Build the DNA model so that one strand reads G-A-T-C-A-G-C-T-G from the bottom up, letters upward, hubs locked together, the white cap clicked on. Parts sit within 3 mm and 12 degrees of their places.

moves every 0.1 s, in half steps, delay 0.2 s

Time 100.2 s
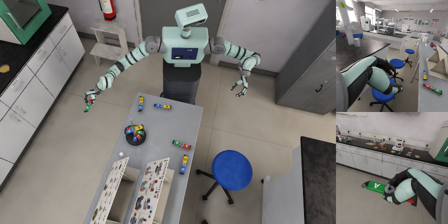C561 R370800435479580444407501536018t513523604i519553605m505555605e411803516 L612774442434564461450500587037t513486605i520436605m505435605e666789529

R450422507502528499500
R460434506502522499500
R472450505501516502500
R481462505501510502500
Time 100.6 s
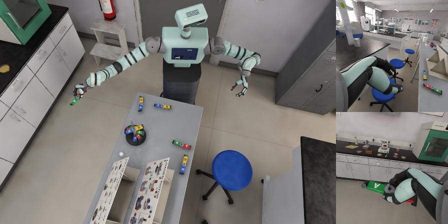C561 R355782437466581452419501559018t513523604i519553605m505555605e411787502 L612774442434564461450500586037t513486605i520436605m505435605e666789530

R490478503
R499490502501502502500t500507498i500497499m500495498
hold
hold
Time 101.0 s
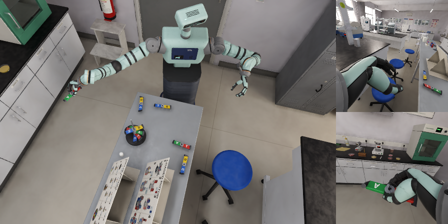C561 R351776437462581455423500564018t513523604i519553605m505555605e411782499 L612774442434564461450500587037t513486605i520436605m505435605e666789530

hold
hold
R502498501
R504498501
R504496501
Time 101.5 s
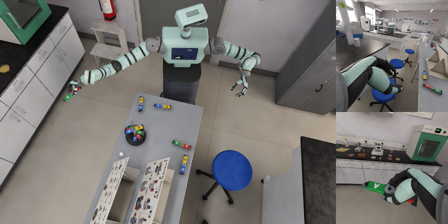C561 R352776437461581455424500565019t513523604i519553605m505555605e411782499 L612774442434564461450500587037t513486605i520436605m505435605e666789530

hold
hold
hold
B501505500
B504513501
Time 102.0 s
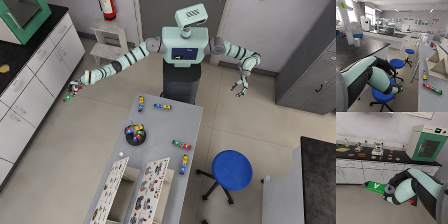C561 R352776437461581455424500565019t513523604i519553605m505555605e411782499 L612774442434564461450500587037t513486605i520436605m505435605e666789530

B507522501
B509531500
B511540500
B513547500
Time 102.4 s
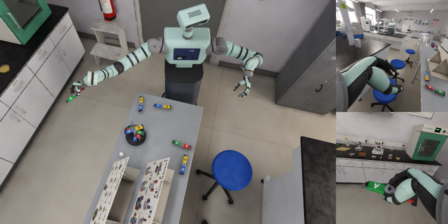C561 R358776435462581455424500564019t513523604i519553605m505555605e417782497 L618774441434564461450501586037t513486605i520436605m505435605e672789528

B514553501
B516558501
B517562500
B517564500
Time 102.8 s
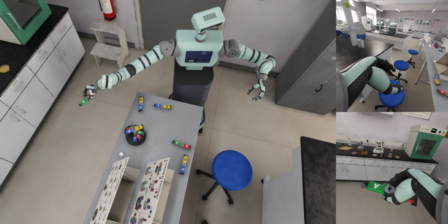C561 R381776428462581455423500564019t513523604i519553605m505555605e437782491 L641774435434564461450500586037t513486605i520436605m505435605e692789523

B518565501
B518565501
B517563501
B517560501
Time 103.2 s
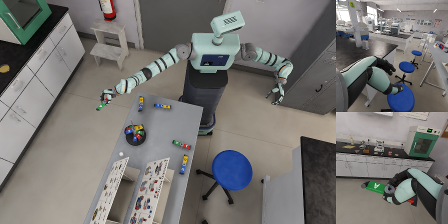C561 R409776420462581455423500564019t513523604i519553605m505555605e465782484 L669774427434564461449500586037t513486605i520436605m505435605e720789515

B516555500
B513549500
B511542501
B510535500
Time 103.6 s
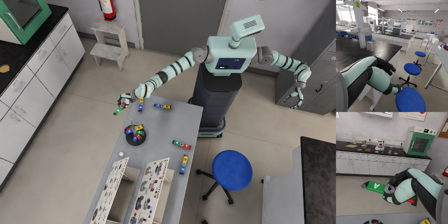C561 R436775413461580455423499564019t513523604i519553605m505555605e492782476 L696775420434564461449500586037t513486605i520436605m505435605e746789508

B508527500
B505517500
B502507500
hold
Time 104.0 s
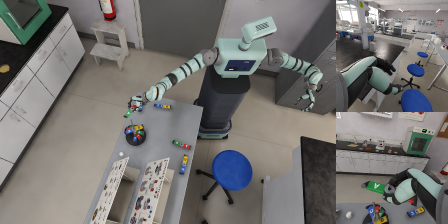C561 R450775409462580455423499564019t513523604i519553605m505555605e507782472 L710775416434564461449500586037t513486605i520436605m505435605e762789504

hold
hold
hold
hold
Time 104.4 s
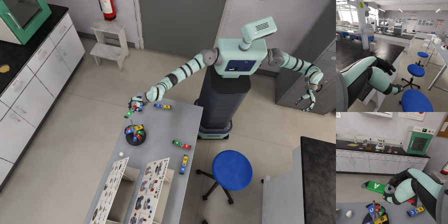C561 R450776409462581455423500564019t513523604i519553605m505555605e509782471 L710774416434564461449501586037t513486605i520436605m505435605e764789503

hold
hold
hold
hold
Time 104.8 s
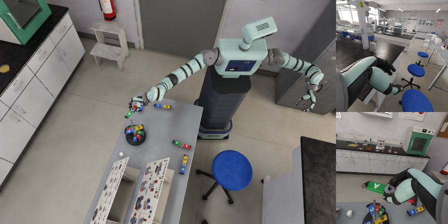C561 R451776409462581455423499564019t513523604i519553605m505555605e509782471 L711774416434564461449500586037t513486605i520436605m505435605e764789503

R501506502500496500500
R502516499500494500500
R501522498
R501520496498502499500
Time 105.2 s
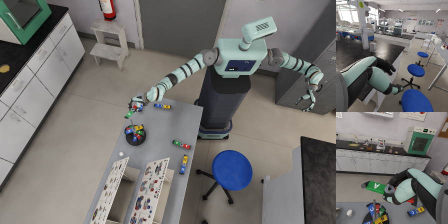C561 R450777409463581454422499563019t513523604i519553605m505555605e509783472 L710774416434564461449500586037t513486605i520436605m505435605e764789503

R501516498
R502510499500504500500
R502504501
hold
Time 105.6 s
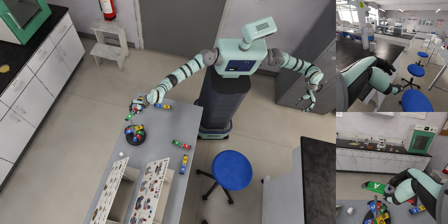C561 R450782408463580454423500563019t513523604i519553605m505555605e509785472 L710774416434564461449500586037t513486605i520436605m505435605e764789503

R501498504
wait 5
R501496504
hold
hold
hold
R496496493
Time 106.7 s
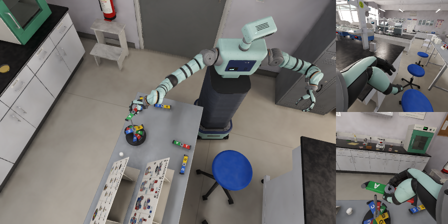C561 R450783408462581454423500564019t513523604i519553605m505555605e510786472 L710774416434564461449500586037t513486605i520436605m505435605e764789503

R492496484501498502500
R489498474501496504500
R485502469501494504500t500509498i500496499
R487506474501494502500t500510498m500494498
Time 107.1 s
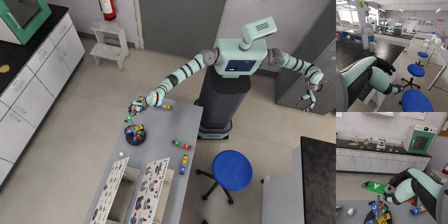C561 R449783405462580454423499563019t513523604i519553605m505555605e510784471 L710774416434564461449500586037t513486605i520436605m505435605e764789503

R493510483501494502500
R498508494i499496499
R500506500m500494497
R501506502
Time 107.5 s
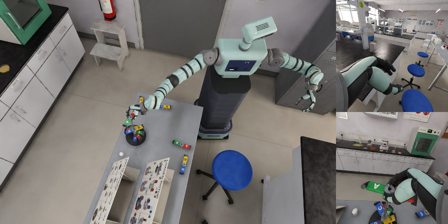C561 R446785399462580454420497560018t512523604i520553605m505555605e511780468 L710774416434564461449500586037t513486605i520436605m505435605e764789503

R501506504
R503506503
R502506501
hold
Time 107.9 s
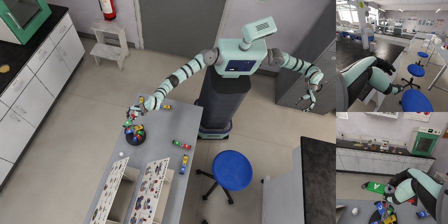C561 R446787399462580454420497560018t512523604i519553605m505555605e511781468 L710774416434564461449500586037t513486605i520436605m505435605e764789503

hold
hold
R501510504
R501526504
R501544502t501511497m500494498
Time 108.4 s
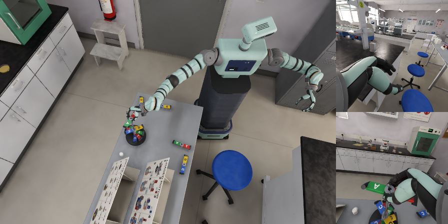C561 R446789399462580454420497560018t512523604i519553605m505555605e511782469 L710774416434564461449500586037t513486605i520436605m505435605e764789503

R501562502e497524513
R501576504
R501584504
R501578502
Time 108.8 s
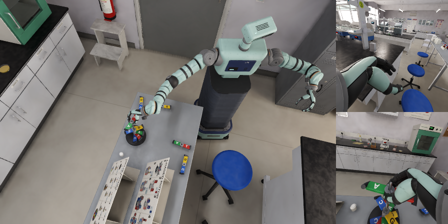C561 R446801399462580454420497560018t512523604i519553605m506555605e511787471 L710774416434564461449500586037t513486605i520436605m505435605e764789503

R501568502
R503552503
R503534503500502500500
R503518503500510500500
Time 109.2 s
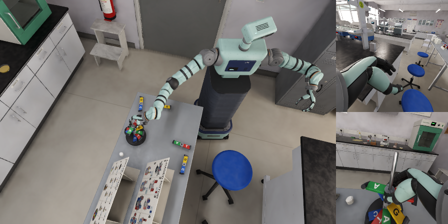C561 R446818399462580454420497560018t512523604i519553605m506555605e512794473 L710774416434564461449500586037t513486605i520436605m505435605e764789503

R502506501500514500500
R502500501500510500500
hold
R501498504
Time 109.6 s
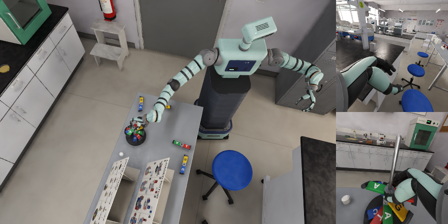C561 R446822399459580456424497565018t513523604i519553605m506555605e514795471 L710774416434564461449500586037t513486605i520436605m505435605e764789503

R501498504500498500500
hold
Rt501507498i500497499m499495498
Rt501505499i500498500m500497499
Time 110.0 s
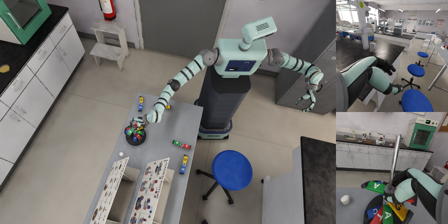C561 R446822399459580457424497566018t513523604i519553605m506555605e514795470 L710774416434564461449500586037t513486605i520436605m505435605e764789503

R501496502t500502500i500499500m500499500
R501494502t499500500i500501500m500501500
Rt500499500m500501500
Rt500499500i500502500m500502500
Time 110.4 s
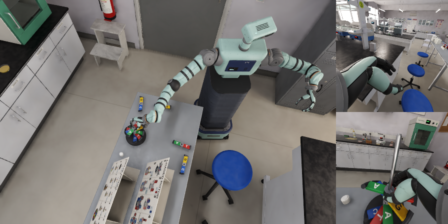C561 R446822399459580457424497565020t513522605i520554605m506555605e514795470 L710774416434564461449500586037t513486605i520436605m505435605e764789503

Rt500498500i500503500m500502500
Rt500495500i500507500m500506500
Rt500493500i500509500m500507500
R503492505
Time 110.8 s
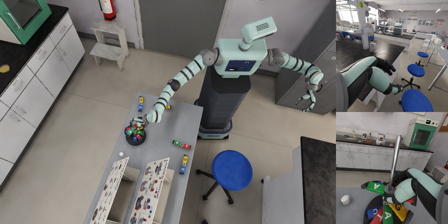C561 R446822399459580457424497565024t513520605i520556605m506558605e514795470 L710774416434564461449500586037t513486605i520436605m505435605e764789503

R509482510
R515470517
R521456523e488506526
R526450528498498501500e485508531
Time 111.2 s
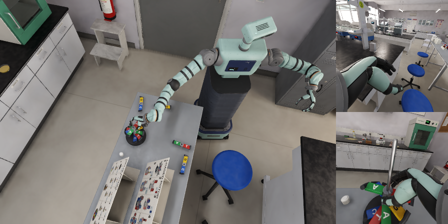C561 R448820400459580456424497565037t513514605i520564605m506564605e514796471 L710774416434564461449500586037t513486605i520436605m505435605e764789503

R530450529498492501500e484512535
R537458523500482500500
R549468514500474500500
R560476507498468501500
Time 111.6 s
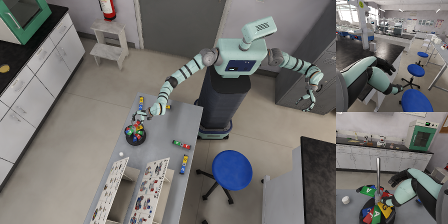C561 R454810406461579454421498562038t513514605i520564605m506564605e510798479 L710774416434564461449500586037t513486605i520436605m505435605e764789503

R564484506498464501500
R565486503498462499500e490510542
R562488500498462499500e490504540
R560492501498462501500e491504537
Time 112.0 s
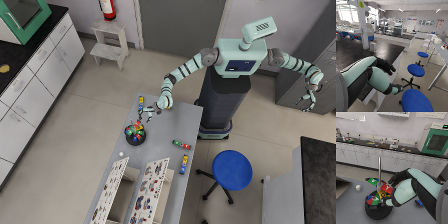C561 R467806407473579444409498541038t513514605i520564605m506564605e508803488 L710774416434564461449500586037t513486605i520436605m505435605e764789503

R556494502498462501500e491504536
R554496500499460498500e491502536
R554500500499460498500e493502535
R552502503498462499500e495502536
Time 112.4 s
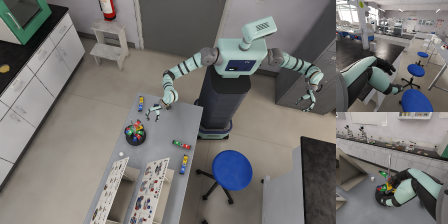C561 R480805406489578438401497513038t513514605i520564605m506564605e506804497 L710774416434564461449500586037t513486605i520436605m505435605e764789503

R551506505497462497500
R549508506497460497500
R549512504498460499500
R547514504498462499500
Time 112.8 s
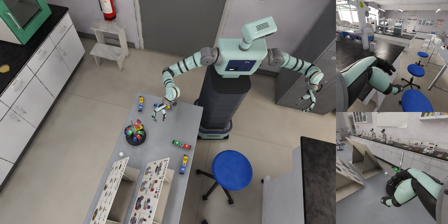C561 R492806407509577437401499484038t513514605i520564605m506564605e505804505 L710774416434564461449500586037t513486605i520436605m505435605e764789503

R545516505498462499500
R545516505498462499500
R543518505497462497500
R543520505497460497500
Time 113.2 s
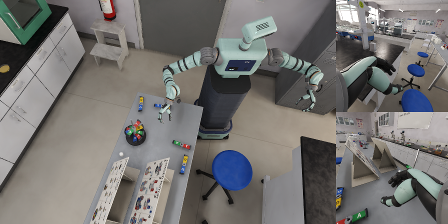C561 R503810407527576441410498457038t513514605i520564605m506564605e505806511 L710774416434564461449500586037t513486605i520436605m505435605e764789503

R543522505497460497500
R541522506499462496500
R541522506499462496500
R545520505499462496500
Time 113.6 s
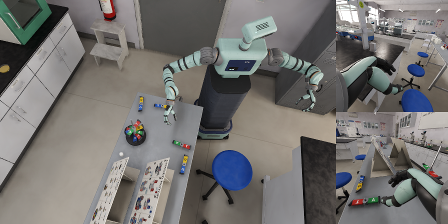C561 R514815408546574452429499430038t513514605i520564605m506564605e506808517 L710774416434564461449500586037t513486605i520436605m505435605e764789503

R547518504499462498500
R547516504499462498500
R549516504499462496500
R551516505499462496500
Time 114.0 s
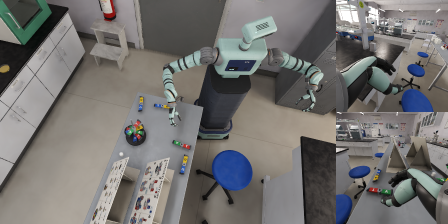C561 R524820409558573465448500414038t513514605i520564605m506564605e506808517 L710774416434564461449500586037t513486605i520436605m505435605e764789503

R553514505499462496500e508514477
R552512503499462496500e509516473
R555512504499462498500e508512469
R559512503499462498500
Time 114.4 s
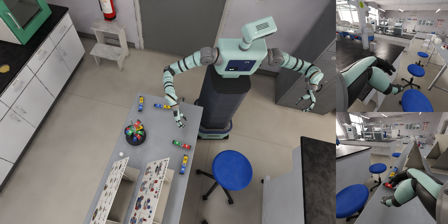C561 R536824410568571482475500403038t513514605i520564605m506564605e507810513 L710774416434564461449500586037t513486605i520436605m505435605e764789503

R563512504501462498500
R565510503501462498500
R567508503499464498500
R569510502501466498500
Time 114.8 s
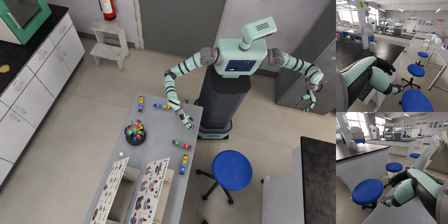C561 R549827412571570503504500400038t513514605i520564605m506564605e509812506 L710774416434564461449500586037t513486605i520436605m505435605e764789503

R567508503501468498500
R559506503501474498500
R549504504499480498500e521514470
R534500503499486498500
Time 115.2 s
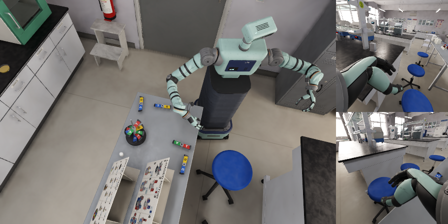C561 R564829412569569521529501404038t513514605i520564605m506564605e512814497 L710774416434564461449500586037t513486605i520436605m505435605e764789503

R516498504
hold
hold
hold
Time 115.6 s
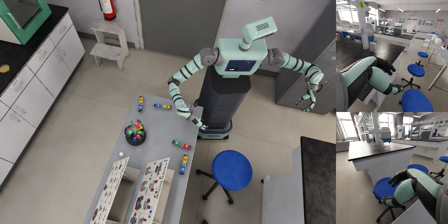C561 R570830413567569527537500407038t513514605i520564605m506564605e515815492 L710774416434564461449500586037t513486605i520436605m505435605e764789503

hold
hold
R498498501
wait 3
B500497495
B501491484
B502483470
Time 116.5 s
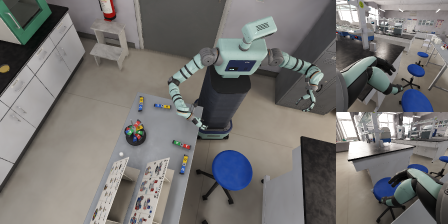C561 R570830413568568527537500407038t513514605i520564605m506564605e515815492 L710774416434564461449500586037t513486605i520436605m505435605e764789503

B502476456
B503469445
B503464436
B503461431
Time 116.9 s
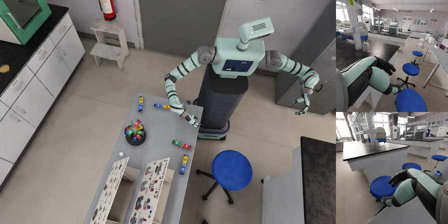C561 R554830418570569521529501404038t513514605i520564605m506564605e506815502 L695775409431564467457500590037t513486605i520436605m505435605e755788491

B502459428
B502460429
B503462433
B503466440
